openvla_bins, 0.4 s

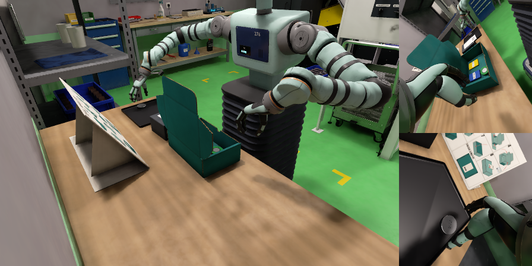R -310 -188 1289, -7 81 58, -59 44 -68, 78, tips 12 -6 105, 18 84 106, 3 84 106. L 157 -6 751, -3 83 56, 85 32 -43, 30, tips 12 -18 104, 18 -60 105, 3 -60 105. Base. Camera 1355, -4 -85 -52

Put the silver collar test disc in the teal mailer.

128 131 129 128 128 128 231 128 130 128 128 126 128 128 125 128 128 128 128 128 128 128 95 128 128 128 128 128 128 128 128 128 128 128 128
